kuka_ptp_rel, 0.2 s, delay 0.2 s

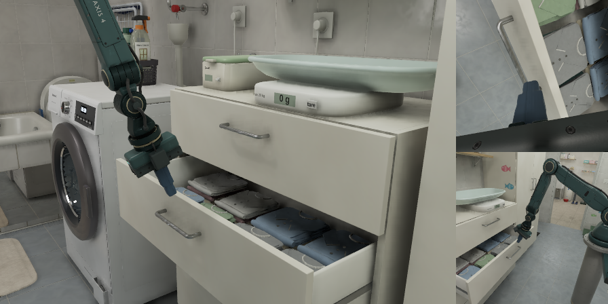R joints 4 57 110 0 -8 -86, 504 -38 733, 37 -3 -93, 92 -14 37, 0. Camera 84 -809 1072, 58 77 -28, 80 -60 0

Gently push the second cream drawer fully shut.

PTP_REL {A1 -0.17, A2 1.83, A3 -1.12, A4 -0.20, A5 -1.13, A6 -1.69}
GRIP(0.2)
